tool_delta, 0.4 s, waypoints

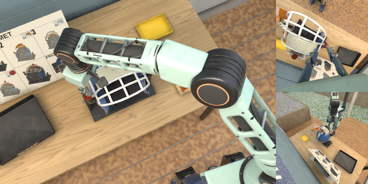R -161 911 321, 0 100 0, -40 0 -92, 38. Base. Camera 1976, 0 95 31, 100 0 0

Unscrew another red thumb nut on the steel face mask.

R491524525500499505500 B500500500
